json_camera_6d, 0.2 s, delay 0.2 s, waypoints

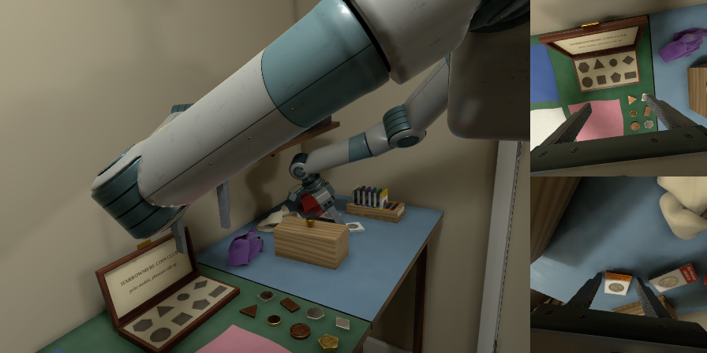R 262 166 1322, 56 77 30, -11 -29 95, 76. L -137 131 871, 8 95 29, 60 -28 75, 128. Base. Camera 589, -8 -95 -30
{"right": {"position": [0.262, 0.166, 1.322], "rotation": [-0.821, 0.565, 0.080, -0.110, -0.293, 0.950], "gripper": 0.076}, "left": {"position": [-0.137, 0.131, 0.871], "rotation": [-0.800, -0.117, 0.589, 0.595, -0.281, 0.753], "gripper": 0.128}, "base": [0.000, 0.000, 0.000]}

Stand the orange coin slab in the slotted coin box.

{"right": {"position": [0.262, 0.168, 1.323], "rotation": [-0.822, 0.564, 0.079, -0.112, -0.295, 0.949], "gripper": 0.076}, "left": {"position": [-0.136, 0.131, 0.871], "rotation": [-0.800, -0.118, 0.588, 0.595, -0.281, 0.753], "gripper": 0.128}, "base": [0.000, 0.000, 0.000]}
